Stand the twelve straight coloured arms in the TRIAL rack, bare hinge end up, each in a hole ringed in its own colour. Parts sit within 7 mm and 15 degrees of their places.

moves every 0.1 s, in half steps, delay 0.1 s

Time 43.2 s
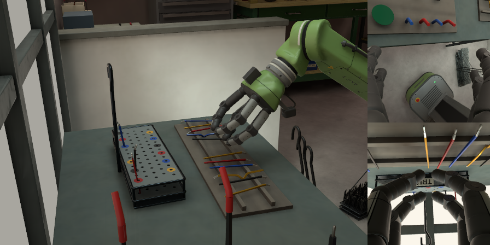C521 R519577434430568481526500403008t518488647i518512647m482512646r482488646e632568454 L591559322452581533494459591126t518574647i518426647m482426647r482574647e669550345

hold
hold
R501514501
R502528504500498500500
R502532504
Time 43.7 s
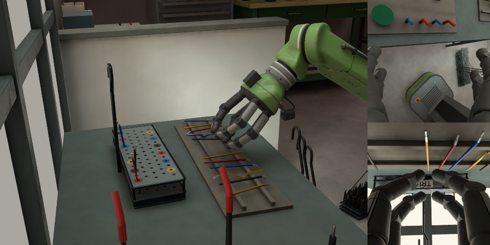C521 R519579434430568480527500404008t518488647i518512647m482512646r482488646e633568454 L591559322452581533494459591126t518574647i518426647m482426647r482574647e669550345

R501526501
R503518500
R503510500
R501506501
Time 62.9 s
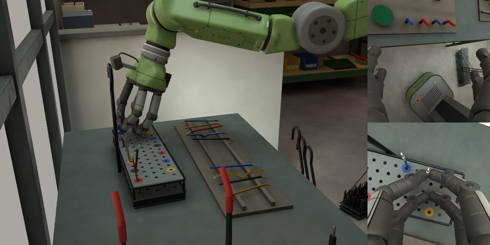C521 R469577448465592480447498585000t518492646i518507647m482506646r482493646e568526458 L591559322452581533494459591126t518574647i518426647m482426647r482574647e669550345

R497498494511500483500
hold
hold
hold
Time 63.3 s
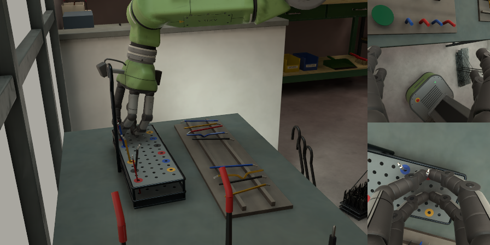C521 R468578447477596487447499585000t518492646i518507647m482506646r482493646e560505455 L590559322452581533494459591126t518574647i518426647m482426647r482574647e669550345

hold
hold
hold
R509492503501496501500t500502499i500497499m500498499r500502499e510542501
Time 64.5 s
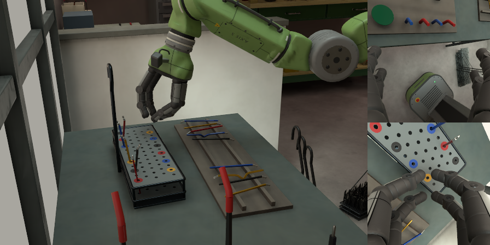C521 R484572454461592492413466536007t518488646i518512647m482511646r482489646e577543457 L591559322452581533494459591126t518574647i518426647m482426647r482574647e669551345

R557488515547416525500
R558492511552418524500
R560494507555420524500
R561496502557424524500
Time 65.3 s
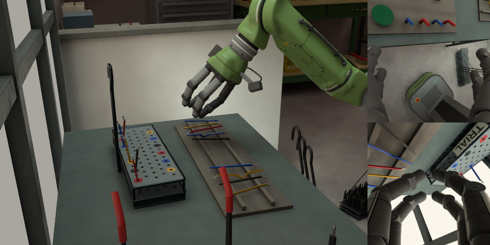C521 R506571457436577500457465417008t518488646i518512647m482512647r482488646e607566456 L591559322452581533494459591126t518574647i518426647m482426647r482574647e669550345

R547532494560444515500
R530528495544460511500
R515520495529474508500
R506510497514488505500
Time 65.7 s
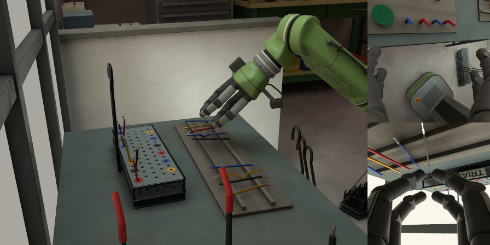C521 R514576456428569503492496400008t518488646i518512647m482512647r482488646e624573455 L591559322452581533494459591126t518574647i518426647m482426647r482574647e669550345

hold
hold
hold
R499514499
R497528497
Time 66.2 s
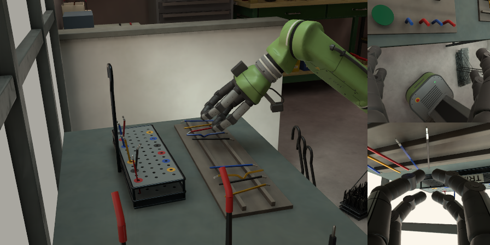C521 R514577456427568504495500400008t518488646i518512647m482512647r482488646e627573455 L591559322452581533494459591126t518574647i518426647m482426647r482574647e669550345

R500532497
R503524500
R503518500
R503510500
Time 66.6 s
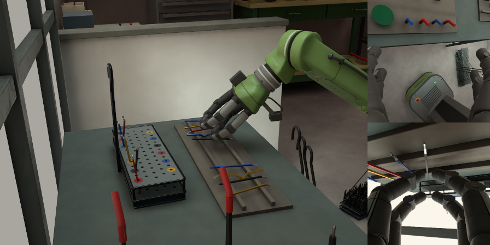C521 R514583455427568504495500400008t518488646i518512647m482512647r482488646e629574455 L591559322452581533494459591126t518574647i518426647m482426647r482574647e669550345

R503506500
R503504500500502500500
hold
hold
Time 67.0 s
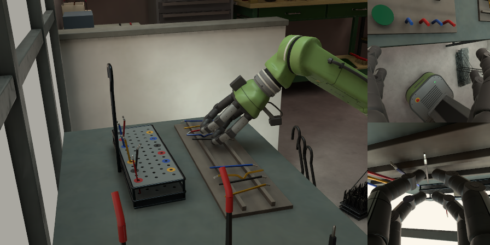C521 R514585455427568504495500400008t518488646i518512647m482512647r482488646e630574455 L591559322452581533494459591126t518574647i518426647m482426647r482574647e669550345

hold
Rt500505500i500494499m500495500r500504500
hold
Rt500505500i500494500m500495500r500505500
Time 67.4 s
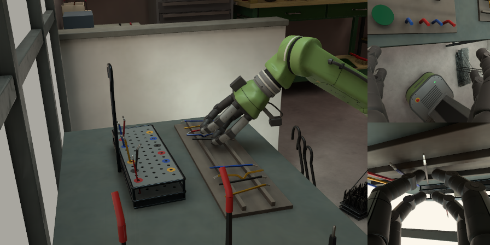C521 R514585455427568504494500400006t518489646i518511647m482511647r482489646e630574455 L591559322452581533494459591126t518574647i518426647m482426647r482574647e669550345

Rt500501500i500500501m500495500r500505500
Rt500502499i500498499m500498499r500501499
Rt500503498i500495497m500496498r500503498
Rt500504499i500494497m500496498r500504498
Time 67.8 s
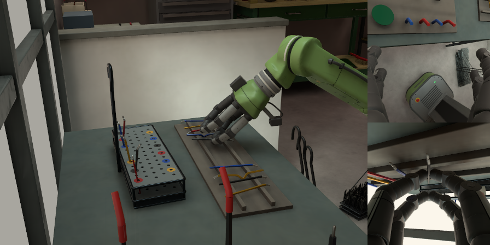C521 R514585455427568504494500400001t518492647i518509647m482506647r482493647e630574455 L591559322452581533494459591126t518574647i518426647m482426647r482574647e669550345

hold
hold
hold
R499488501496504499500
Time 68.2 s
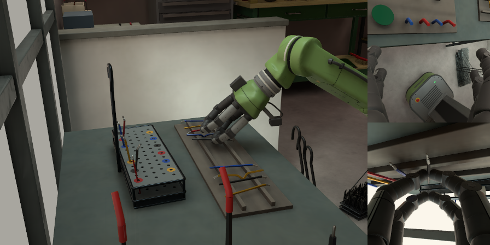C521 R514585455427568504494500400000t518493647i518508646m482506646r482493646e630574455 L591559322452581533494459591126t518574647i518426647m482426647r482574647e669550345

R496474504489508498500
R483456506477514498500
R471446511465522497500
R455446516442536495500
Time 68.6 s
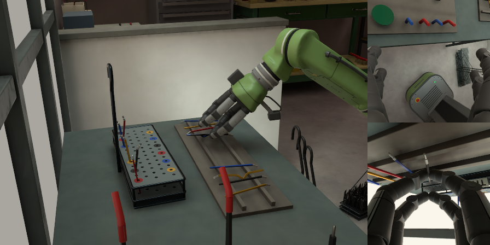C521 R512581456428569503489492401000t518493647i518508646m482506646r482493646e626573455 L591559322452581533494459591126t518574647i518426647m482426647r482574647e669550345

R447454521422552490500
R443464523412560486500
R441470522410562482500
R441478516412564477500
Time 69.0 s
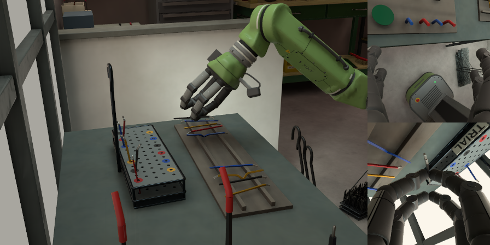C521 R501572459432572491457450425000t518493647i518508646m482506646r482493646e609567459 L591559322452581533494459591126t518574647i518426647m482426647r482574647e669550345

R441482513414564472500
R439488509417564469500
R439490506418566464500
R441494502420566460500
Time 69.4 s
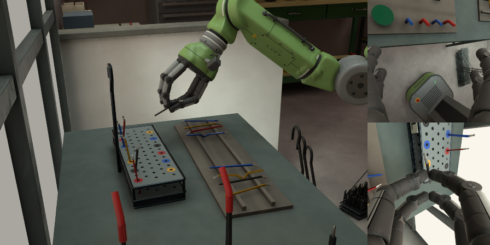C521 R490569461438575477428434481000t518493647i518508646m482506646r482493646e594558465 L591559322452581533494459591126t518574647i518426647m482426647r482574647e669550345

R442498498422564457500
R442502492428562457500
R447506489438556458500
R463508487457540467500
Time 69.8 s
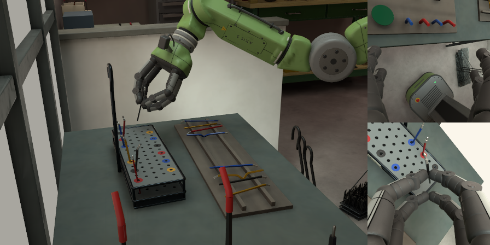C521 R476568460447574460420472554000t518493647i518508646m482506646r482493646e581545470 L591559322452581533494459591126t518574647i518426647m482426647r482574647e669551345

R480510489472526480500
R494506492487512491500
hold
hold
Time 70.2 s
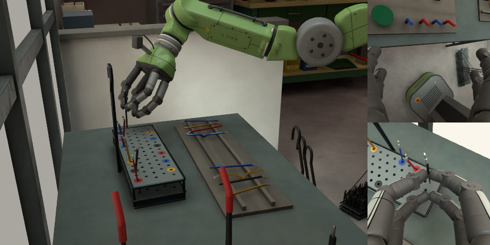C521 R470570458451573453431500573000t518493647i518508646m482506646r482493646e576538471 L591559322452581533494459591126t518574647i518426647m482426647r482574647e669551345

hold
hold
R506498500 B500499500
R510498495 B500497500
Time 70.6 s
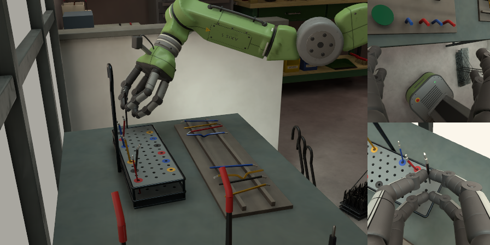C521 R470570458451573453431500573000t518493647i518508646m482506646r482493646e576538471 L591559322452581533494459591126t518574647i518426647m482426647r482574647e669551345

R513498493 B501494500
R515498490t500504498i500496499 B501492500
R517498488 B501490500
R519498485 B501488500
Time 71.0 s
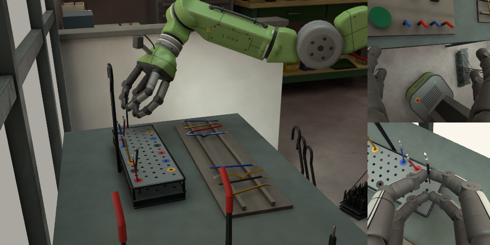C521 R471570458451573453431500573000t518493647i518508647m482506646r482493646e575540471 L589559324452581533494459591126t518574647i518426647m482426647r482574647e667550346

R524496484 B502486499
R526498481 B502485499
R528498479 B502484500
R528498479500500500500 B502484500
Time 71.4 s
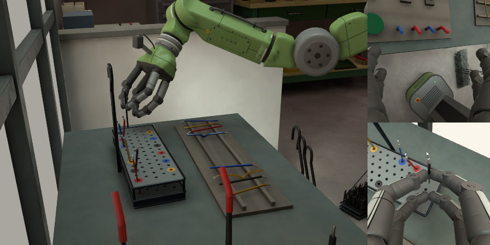C521 R470570459450573454431500573000t518493647i518509647m482506646r482493646e575544473 L584559328452581533494459591126t518574647i518426647m482426647r482574647e663550349

R528496479 B502484500
R528498479 B502484500
R526498481e515520490 B502484500
R526498481e515520490 B502485500
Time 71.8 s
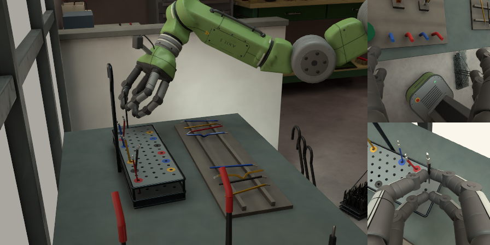C521 R470570458450573454432500573000t518493647i518509647m482506646r482493646e574549475 L579559332452581533494459591126t518574647i518426647m482426647r482574647e658550354

R524498484e514516491 B502486499
R521496484e513510493 B501488500
R518496487e510508493 B501490500
R517498488e508508494 B501492500
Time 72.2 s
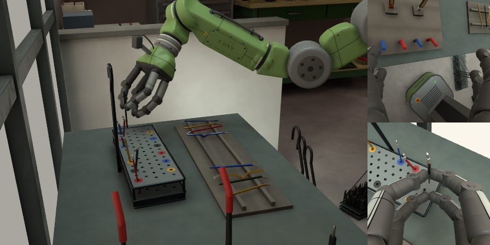C521 R470571459450573454432500573000t518493647i518509647m482506646r482493646e573552477 L574559335452581533494459591126t518574647i518426647m482426647r482574647e653551357

R514496491e506506497 B501493499
R510498495e503502497
Re500500500
hold
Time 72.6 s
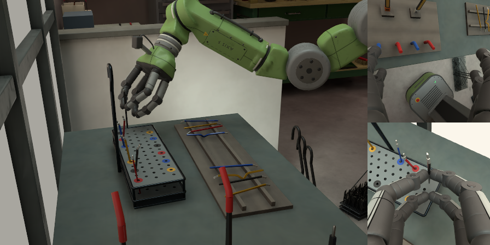C521 R470571459450573454432500573000t518493647i518509647m482506646r482493646e572554478 L572559337452581533494459591126t518574647i518426647m482426647r482574647e651551359

R504496498
hold
hold
hold
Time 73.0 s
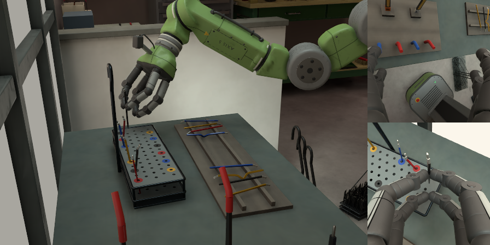C521 R470570459450573454432500573000t518493647i518509647m482506646r482493646e572554478 L573559337452581533494459591126t518574647i518426647m482426647r482574647e651551359

hold
hold
R501498499
R490500493
R480504486501500501500
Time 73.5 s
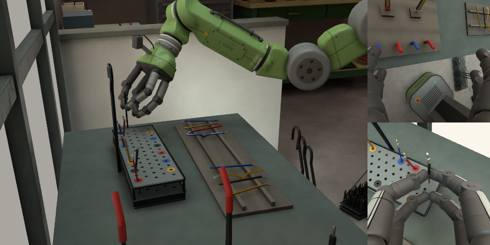C521 R470571459450573454432500573000t518493647i518509647m482506646r482493646e572554478 L573559337452581533494459591126t518574647i518426647m482426647r482574647e651551359

R480504486
R488506492501500501500
R497508497t500502499i500494498
R501512499
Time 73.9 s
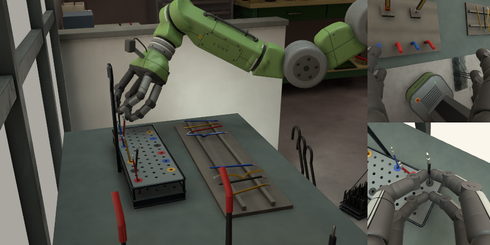C521 R466572457450574454432499573000t518493647i518509647m482506646r482493646e570552477 L573559337452581533494459591126t518574647i518426647m482426647r482574647e651551359

R503516500
R503520500501500499500
R506514503510500490500
R506502503518500481500
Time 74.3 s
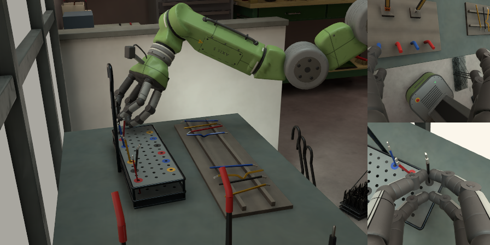C521 R466576457450574454431499573000t518492647i518508647m482506646r482493646e570553476 L573559337452581533494459591126t518574647i518426647m482426647r482574647e651551359

R506496500525500477500
R504498498525500474500
R504496498526500472500
R503492497526500472500
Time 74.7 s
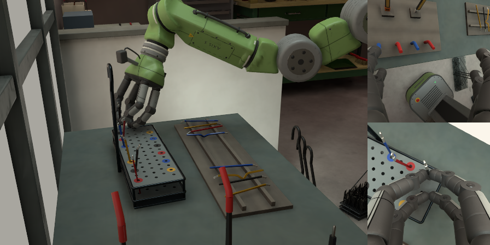C521 R467577457463586466431499573000t518492647i518508647m482506646r482493646e564546474 L573559337452581533494459591126t518574647i518426647m482426647r482574647e651551359

R503490494525500474500
R503490497523500475500
R504490498517500485500
hold
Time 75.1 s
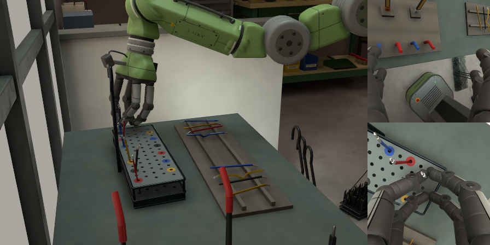C521 R467577457480596482431499572000t518492647i518508647m482506646r482493646e555535469 L573559337452581533494459591126t518574647i518426647m482426647r482574647e651551359

hold
R503496500500500500500
hold
hold
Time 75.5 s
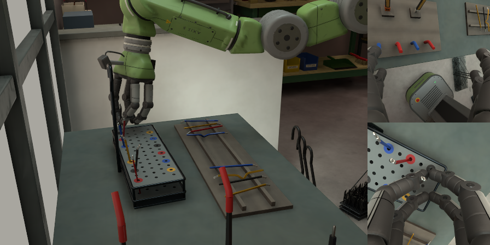C521 R467576457482597485431499572000t518492647i518507647m482506646r482493646e554533468 L573559337452581533494459591126t518574647i518426647m482426647r482574647e651551359

hold
hold
hold
R506496500
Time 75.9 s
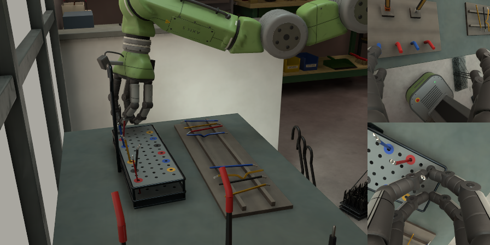C521 R467576457483597485431499572000t518492647i518507647m482506646r482493646e554533468 L573559337452581533494459591126t518574647i518426647m482426647r482574647e651551359

hold
hold
hold
R503506500501500499500
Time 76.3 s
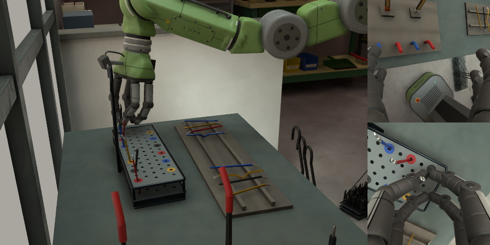C521 R468576457483597485431499572000t518492647i518507647m482506646r482493646e554533468 L573559337452581533494459591126t518574647i518426647m482426647r482574647e651551359

R503514500503500497500
R503512497507500493500
R500506497511500488500
R494500495511500488500
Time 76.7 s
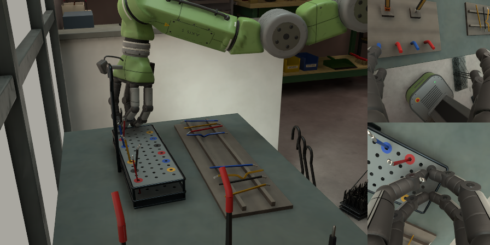C521 R467578457485598487431499572000t518492647i518508647m482506646r482493646e553532467 L573559337452581533494459591126t518574647i518426647m482426647r482574647e651551359

R494500492508500491500i500496498m500497499r500503499
R497498494504500496500t500501500i500499500m500499500r500501500
R503498497t500499500i500500499m500501500r500499500
Rt500498500i500501500m500501500r500499500
